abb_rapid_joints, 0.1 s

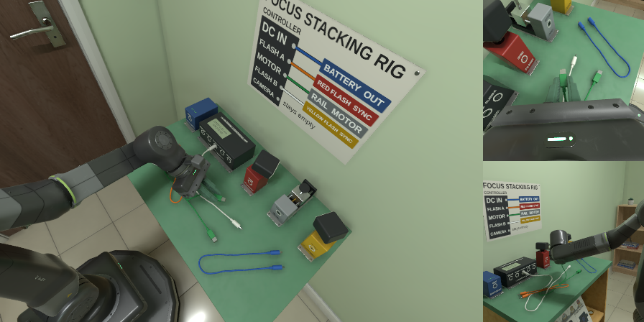R joints -13 13 98 -48 67 97, 508 -96 77, 30 -63 -71, -90 -43 0, 14. Torso joints 135. Base. Camera 303 -316 701, 46 33 -82, 70 -71 10
MoveAbsJ [-13.3,12.6,98.1,-48.1,67.2,96.7], vmax, fine, tool0;
g_MoveTo 13.8;
Set_torso [134.7];
Set_base [0.0,0.0,0.0];

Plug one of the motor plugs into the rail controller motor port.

MoveAbsJ [-14.5,11.0,99.3,-48.4,61.7,90.6], vmax, fine, tool0;
g_MoveTo 0.0;
